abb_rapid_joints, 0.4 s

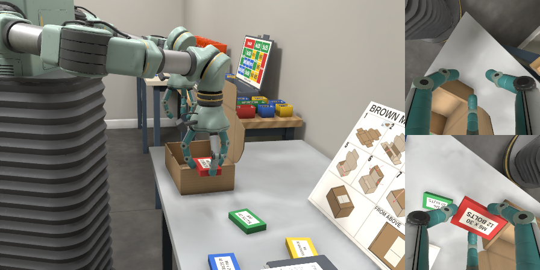R joints 86 32 -96 78 118 -98 -37, 583 -208 122, 0 0 -100, -40 92 0, 57, tips 0 -36 146, 32 18 146, -31 18 146. L joints 67 41 -68 117 125 -130 28, 434 190 144, 0 0 -100, 0 100 0, 52, tips 0 34 146, 29 -17 147, -30 -17 146. Torso joints 363. Base. Camera 703 -1127 478, -14 95 -29, 99 15 2
T_ROB_R: MoveAbsJ [86.2,31.9,-95.7,77.6,118.1,-98.0,-37.4], vmax, fine, tool0;
T_ROB_R: g_MoveTo 56.6;
T_ROB_R: Set_thumb [0.0,-36.5,146.1];
T_ROB_R: Set_index [32.4,18.3,146.4];
T_ROB_R: Set_middle [-30.5,17.5,146.1];
T_ROB_L: MoveAbsJ [67.0,41.4,-67.6,117.4,124.8,-130.2,28.4], vmax, fine, tool0;
T_ROB_L: g_MoveTo 52.2;
T_ROB_L: Set_thumb [0.0,33.9,146.3];
T_ROB_L: Set_index [29.4,-17.3,146.5];
T_ROB_L: Set_middle [-29.9,-16.9,146.2];
Set_torso [363.0];
Set_base [0.0,0.0,0.0];

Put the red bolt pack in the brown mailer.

T_ROB_R: MoveAbsJ [86.7,21.2,-97.6,82.1,117.3,-96.5,-23.8], vmax, fine, tool0;
T_ROB_R: g_MoveTo 42.0;
T_ROB_R: Set_thumb [0.0,-28.8,144.3];
T_ROB_R: Set_index [19.5,12.8,143.3];
T_ROB_R: Set_middle [-19.5,13.2,143.1];
T_ROB_L: MoveAbsJ [67.2,41.4,-67.7,117.5,124.9,-130.3,28.5], vmax, fine, tool0;
T_ROB_L: g_MoveTo 51.9;
T_ROB_L: Set_thumb [0.0,33.4,146.5];
T_ROB_L: Set_index [29.3,-17.3,146.6];
T_ROB_L: Set_middle [-30.4,-16.4,146.0];
Set_base [0.0,-0.1,0.0];
